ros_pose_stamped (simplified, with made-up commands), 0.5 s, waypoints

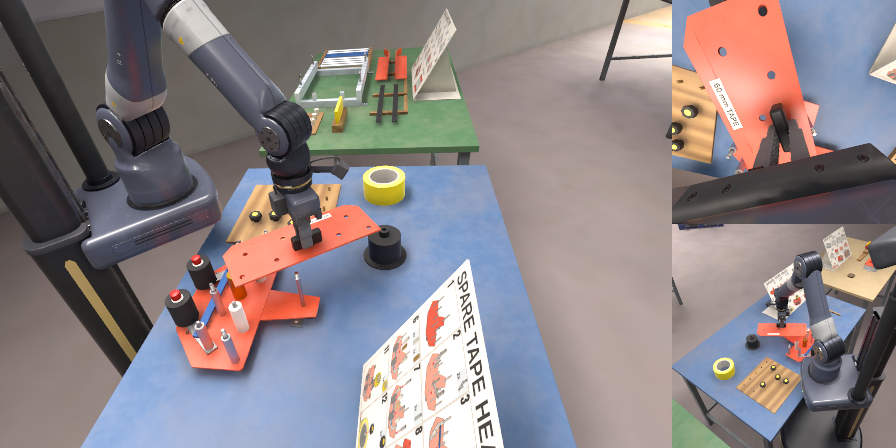R 244 -369 149, 0 1 -100, -10 -99 -1, 16. Base. Camera 22 -921 625, 37 70 -61, 84 -53 -9
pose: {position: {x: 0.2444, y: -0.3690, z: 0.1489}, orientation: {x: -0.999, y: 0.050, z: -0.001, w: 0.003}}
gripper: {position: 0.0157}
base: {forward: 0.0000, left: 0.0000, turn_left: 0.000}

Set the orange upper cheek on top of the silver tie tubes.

pose: {position: {x: 0.1488, y: -0.3417, z: 0.1486}, orientation: {x: -0.953, y: -0.302, z: 0.003, w: 0.003}}
gripper: {position: 0.0003}
base: {forward: -0.0001, left: 0.0000, turn_left: 0.000}
